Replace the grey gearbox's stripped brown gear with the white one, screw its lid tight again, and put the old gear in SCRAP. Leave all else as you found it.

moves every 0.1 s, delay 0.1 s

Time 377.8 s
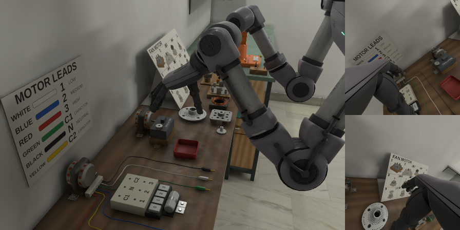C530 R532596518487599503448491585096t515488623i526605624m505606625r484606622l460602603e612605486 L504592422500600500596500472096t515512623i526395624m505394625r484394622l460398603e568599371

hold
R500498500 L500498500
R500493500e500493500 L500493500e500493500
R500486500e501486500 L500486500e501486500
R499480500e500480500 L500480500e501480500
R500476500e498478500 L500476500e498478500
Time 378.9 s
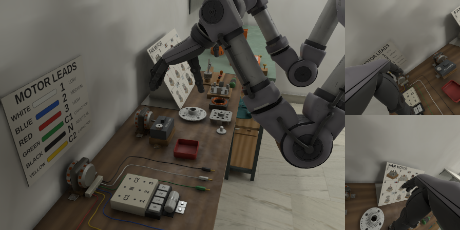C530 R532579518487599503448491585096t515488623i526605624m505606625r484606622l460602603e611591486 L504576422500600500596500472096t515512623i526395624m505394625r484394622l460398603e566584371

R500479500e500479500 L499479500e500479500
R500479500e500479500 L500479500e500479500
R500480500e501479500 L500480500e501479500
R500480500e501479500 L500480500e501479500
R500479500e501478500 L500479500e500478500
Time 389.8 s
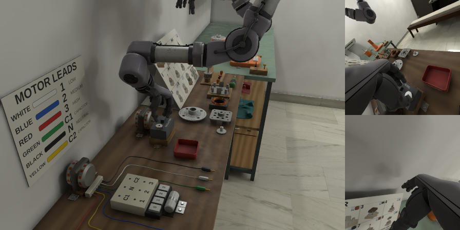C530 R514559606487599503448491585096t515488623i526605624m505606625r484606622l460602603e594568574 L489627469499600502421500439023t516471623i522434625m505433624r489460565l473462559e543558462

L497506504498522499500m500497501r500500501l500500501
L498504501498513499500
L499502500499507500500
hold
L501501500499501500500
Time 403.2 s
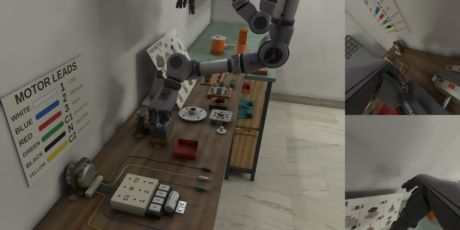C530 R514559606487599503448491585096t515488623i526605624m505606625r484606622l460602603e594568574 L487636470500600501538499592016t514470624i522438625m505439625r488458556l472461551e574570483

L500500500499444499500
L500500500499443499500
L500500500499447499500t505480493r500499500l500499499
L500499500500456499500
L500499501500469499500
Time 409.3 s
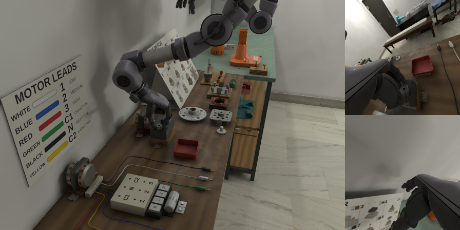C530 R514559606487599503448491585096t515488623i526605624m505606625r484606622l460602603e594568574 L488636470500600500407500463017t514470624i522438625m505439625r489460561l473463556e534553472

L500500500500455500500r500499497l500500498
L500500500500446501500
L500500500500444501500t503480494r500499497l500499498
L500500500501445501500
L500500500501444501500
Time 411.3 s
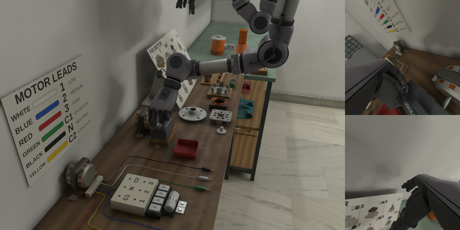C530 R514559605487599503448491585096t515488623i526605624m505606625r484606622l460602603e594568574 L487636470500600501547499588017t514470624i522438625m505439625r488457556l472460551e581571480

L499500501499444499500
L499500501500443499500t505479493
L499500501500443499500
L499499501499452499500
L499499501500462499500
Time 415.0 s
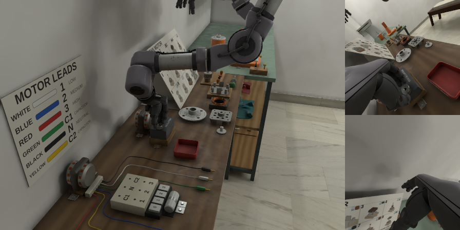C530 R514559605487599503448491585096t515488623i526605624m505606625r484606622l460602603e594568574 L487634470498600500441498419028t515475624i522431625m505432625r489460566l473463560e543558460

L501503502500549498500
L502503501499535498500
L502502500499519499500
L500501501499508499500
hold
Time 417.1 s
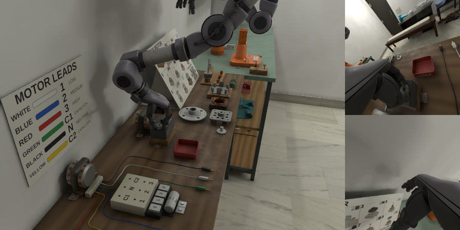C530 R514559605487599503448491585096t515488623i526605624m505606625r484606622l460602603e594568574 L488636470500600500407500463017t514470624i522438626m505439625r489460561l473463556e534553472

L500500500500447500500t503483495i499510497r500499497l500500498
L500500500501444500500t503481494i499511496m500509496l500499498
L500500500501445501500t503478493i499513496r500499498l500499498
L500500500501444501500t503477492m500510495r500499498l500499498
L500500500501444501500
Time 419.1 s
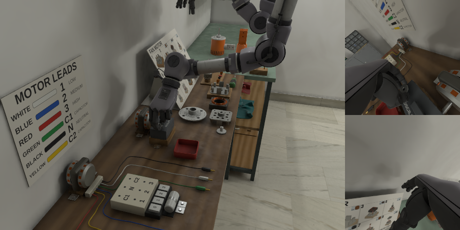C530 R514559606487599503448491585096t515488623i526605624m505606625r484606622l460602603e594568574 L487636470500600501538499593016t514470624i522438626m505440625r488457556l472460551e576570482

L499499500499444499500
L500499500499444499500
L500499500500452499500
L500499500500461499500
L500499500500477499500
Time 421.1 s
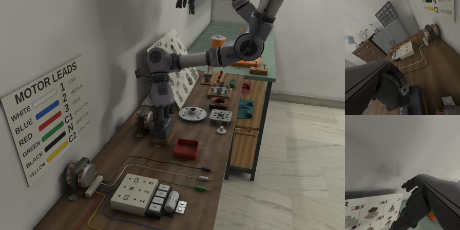C530 R514559606487599503448491585096t515488623i526605624m505606625r484606622l460602603e594568574 L487633471501600501501499600030t514475624i523430625m505431625r488458560l473461554e566568486

L501501500500560501500r500501504l500500503
L501501500500561501500r500501503l500500502
L501500499500560501500
L500500499501559501500l500500501
L500500499501558500500
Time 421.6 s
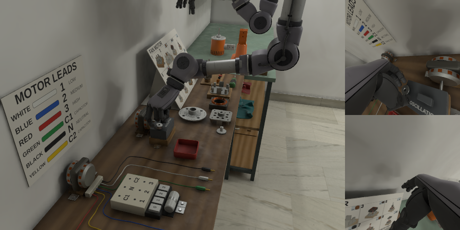C530 R514559606487599503448491585096t515488623i526605624m505606625r484606622l460602603e594568574 L488633471501600499588499547029t515475624i522431625m505431625r489460566l473462559e588571473

L500500499501558500500
L500500500502557500500
L500500500502559500500
L500499499501558500500
L500499500501560499500
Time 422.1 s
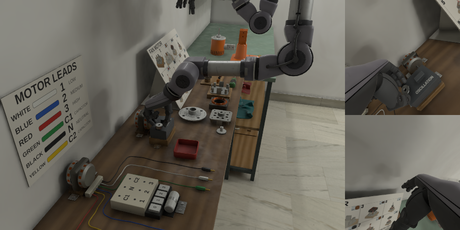C530 R514559605487599503448491585096t515488623i526605624m505606625r484606622l460602603e594568574 L488634470500600498585499448029t515475624i522431625m505431625r489460566l473462560e586567449

L500499500502561499500
L499499500502561498500
L499499499501560498500
L499499500501560498500
L500499501501561498500
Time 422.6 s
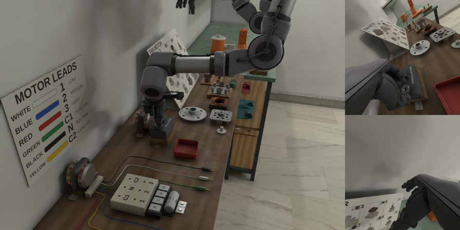C530 R514559605487599503448491585096t515488623i526605624m505606625r484606622l460602603e594568574 L488634470498600499484498401029t515475624i522431625m505431625r489460566l473462560e555561450

L500500501500560498500
L500502501500559498500
L501503502500551498500
L501503502499538498500
L502502500499522499500
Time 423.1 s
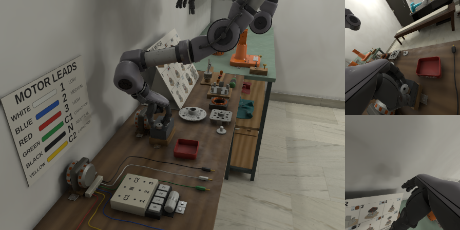C530 R514559606487599503448491585096t515488623i526605624m505606625r484606622l460602603e594568574 L487635470499600501411499454029t515475624i522431625m505431625r489460566l473462560e536554469

L501501500499510499500
hold
hold
Lt500501500m500499500
Lt500498500i500503500m500503500
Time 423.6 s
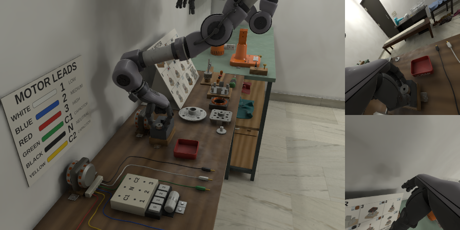C530 R514559606487599503448491585096t515488623i526605624m505606625r484606622l460602603e594568574 L488635470500600500404500473029t515475624i522431625m505431625r489460566l473462560e533553474

Lt500497500i500504500m500504500
Li500504500
Lt500497500i500504500m500504500
Lt500497500i500504500m500504500
Lt500502500i500504500m500504500
Li500499500m500504500
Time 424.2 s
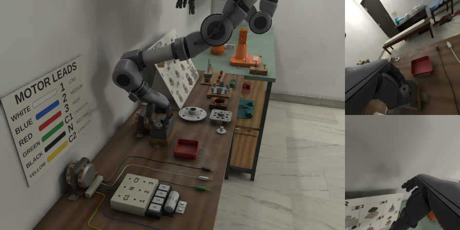C530 R514559606487599503448491585096t515488623i526605624m505606625r484606622l460602603e594568574 L488635470500600500404500472020t515472624i522436625m505437625r489460566l473462560e533552474

Lt500495499i500502499m500501499
Lt501486497i500506498m500505498r500500498l500500498
Lt501483496i499508498m500506497r500500497
L500500500500495500500t501488497i499507498m500505498l500500497
L500500500500487500500t501486496i499508498m500506497r500500497
L500500500500473501500r500500497l500500498
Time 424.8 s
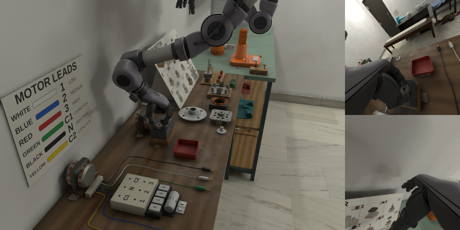C530 R514559606487599503448491585096t515488623i526605624m505606625r484606622l460602603e594568574 L488635470500600500405500468017t515471624i522438625m505439625r489460563l473462557e533553473

L500500500500458501500t502485495i499509497m500507497l500500498
L500500500500447500500t502484495r500500497l500500498
L500500500501444500500t503482495i499510497m500508497l500500498
L500500500501444501500t503480494i499511497m500509497r500499497l500499498
L500500500501444501500t503479493i499512496m500510496l500499498
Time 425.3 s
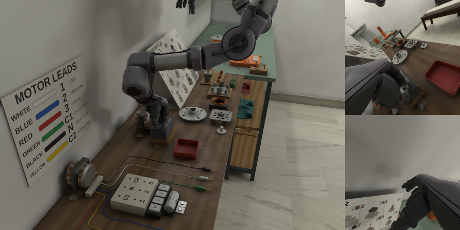C530 R514559605487599503448491585096t515488623i526605624m505606625r484606622l460602603e594568574 L488635470500600499460499408016t515470624i522438625m505439624r489460559l473462554e547559457

L500500501501445500500r500499498l500499498
L500500501501444501500r500499499l500499498
L500500501500443501500
L500500501500443501500
L500500501500444501500t504479493m500509496r500499499l500499499
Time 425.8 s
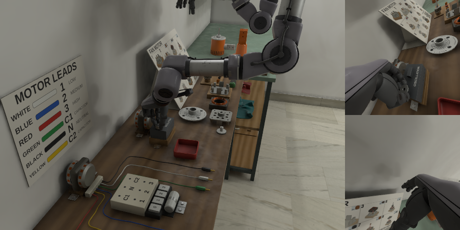C530 R514559605487599503448491585096t515488623i526605624m505606625r484606622l460602603e594568574 L488635470501600499556499417016t514470624i522438625m505439624r488458556l472461551e573564443

L500500501500444501500
L500500500499444501500
L500500501499444501500
L500500501499443501500
L500500501499443500500
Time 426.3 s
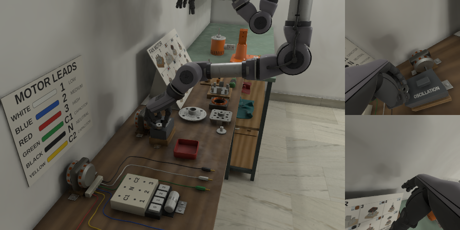C530 R514559606487599503448491585096t515488623i526605624m505606625r484606622l460602603e594568574 L488635470501600501600499503016t515470624i522438625m505439625r488457556l472460550e590570459

L500499501498444500500
L499499501498444500500
L499499501499443500500
L499499501499444500500
L499499501499443500500
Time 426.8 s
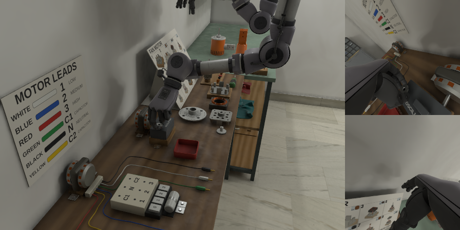C530 R514559605487599503448491585096t515488623i526605624m505606625r484606622l460602603e594568574 L487635470500600501551499586016t515470624i522438625m505439625r488457556l472460550e582571479

L499499501499444499500
L499499500499445499500
L499499500499443499500
L500498500500450499500
L500498500500460499500
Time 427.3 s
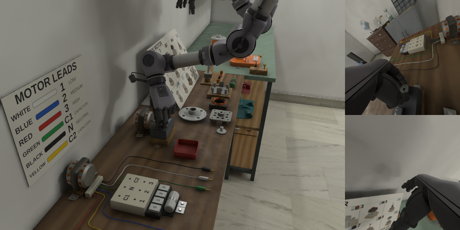C530 R514559606487599503448491585096t515488623i526605624m505606625r484606622l460602603e595568574 L487635470499600501454499589016t515470624i522438625m505439625r488457556l472460550e556565487

L500497500500474499500
L500494500
L500492500
L501491500500500499500
L500491500
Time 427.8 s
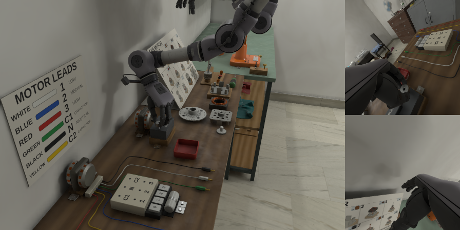C530 R514559606487599503448491585096t515488623i526605624m505606625r484606622l460602603e594568574 L488633470500600501429499571016t515470624i522438625m505439625r488457556l472460550e547560486

L499492500
hold
hold
hold
L500499500
L500499500500502500500
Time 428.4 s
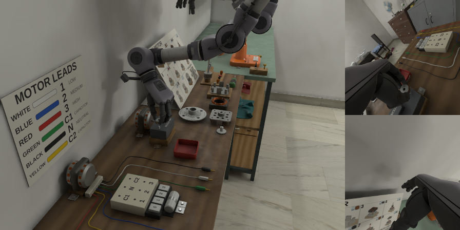C530 R514559606487599503448491585096t515488623i526605624m505606625r484606622l460602603e594568574 L487630470500600501429500571016t515470624i522438625m505439624r488457556l472460550e547561485

L500500499500508500500
L499500498500517500500
L497500495500530500500
L496500493500541500500
L496501492500548500500m500508497
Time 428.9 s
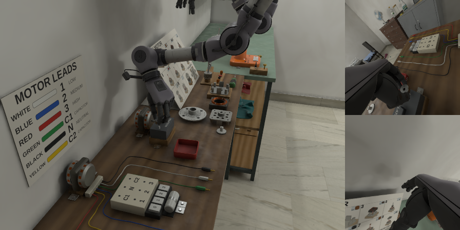C530 R514559606487599503448491585096t515488623i526605624m505606625r484606622l460602603e594568574 L486630469501600501455500589016t515470624i522438625m505439624r488457556l472460550e556565485

L496501493500551501500
L496501493500551501500
L496502493500552501500
L496503492500552501500
L496503493500552501500
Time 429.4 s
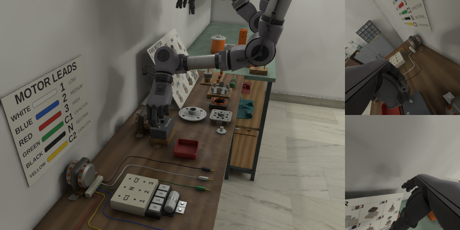C530 R514559606487599503448491585096t515488623i526605624m505606625r484606622l460602603e594568574 L484631465501600500543499590016t515470624i522438625m505439625r488457556l472460550e577570477

L496503493500551501500
L496504494501551501500
L496505494501552501500
L496505494501551501500
L496504495501548501500
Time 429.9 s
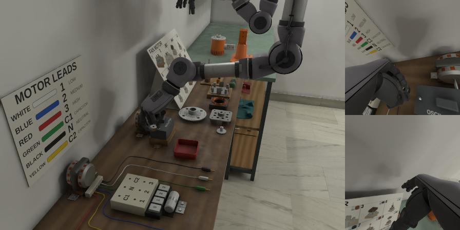C530 R514559606487599503448491585096t515488623i526605624m505606625r484606622l460602603e594568574 L483633462501600499595499530016t515470624i522438625m505439625r488457556l472460550e585570462

L496506495501542501500
L496513494501526500500
L495521493
L496525494
L497527496
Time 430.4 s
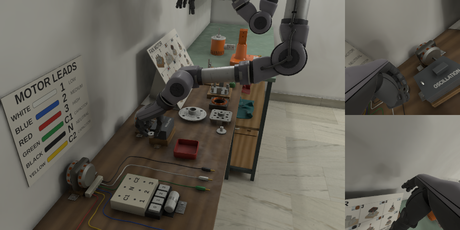C530 R514559606487599503448491585096t515488623i526605624m505606625r484606622l460602603e594568574 L481640459501600499596499472016t515470624i522438625m505439625r488457556l472460550e579567449

L498526497
L499524499
L500516499
L500509500
L500505500
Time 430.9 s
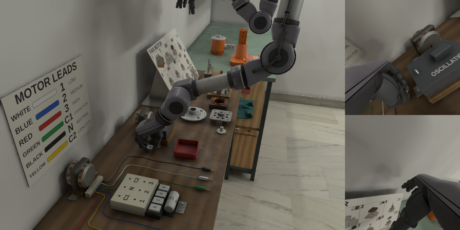C530 R514559606487599503448491585096t515488623i526605624m505606625r484606622l460602603e594568574 L480651458501600500596499473016t515470624i522438625m505439625r488457556l472460550e575567453

hold
hold
hold
hold
Lt503485495i499509497m500505498
Lt501495499i500503499m500502499
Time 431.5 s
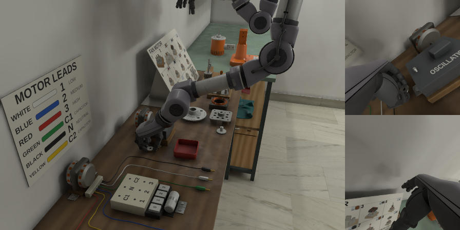C530 R514559606487599503448491585096t515488623i526605624m505606625r484606622l460602603e594568574 L480652458500600500596499473016t515470624i522438625m505439625r488457556l472460550e575567453

Lt500501500i500499500m500499500
L500499500
L500494500t500501500i500499500m500499500
L500486500i500499500m500499500
L501475501t500503500i500497500m500496500
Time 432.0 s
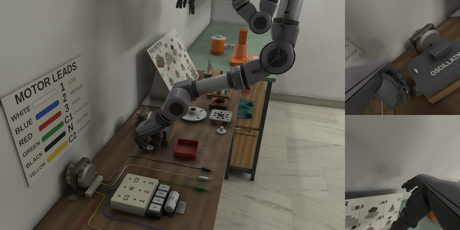C530 R514559606487599503448491585096t515488623i526605624m505606625r484606622l460602603e594568574 L480651458500600500596499473021t515472624i522436625m505438625r488457556l472460550e575567453

L501466504t500505500i501494500m500492500r500501503l500501503
L504461509499500501500t500504500i500495500m500494500r500501505l500501504
L507461515498500502500t500502500r500501505l500501505
L513466527496501503500r500501506l500501505
L516472537493501504500t500499500r500501505l500501504
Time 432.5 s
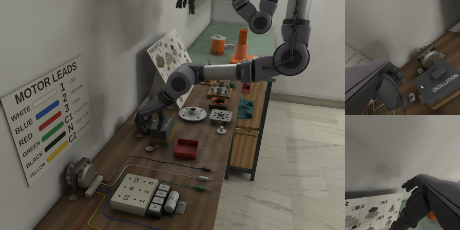C530 R514559605487599503448491585096t515488623i526605624m505606625r484606622l460602603e594568574 L482632463498600497596501473031t515477624i523430625m505431625r488459560l473461555e583567449

L519480544492500505500r500501505l500501504
L520489544492499506500
L516505534494500504500
L510517523496500502500
L505522512498500501500
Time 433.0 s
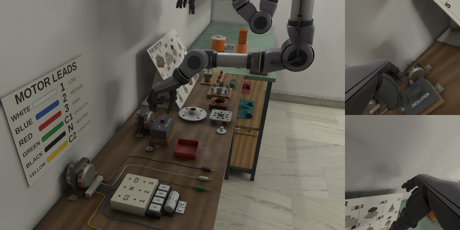C530 R514559606487599503448491585096t515488623i526605624m505606625r484606622l460602603e594568574 L491627482490598485596505472030t515476624i523430625m505431625r489460566l473462560e597570471

L502522505
L501516501
L499510500
L499504500
L500502500
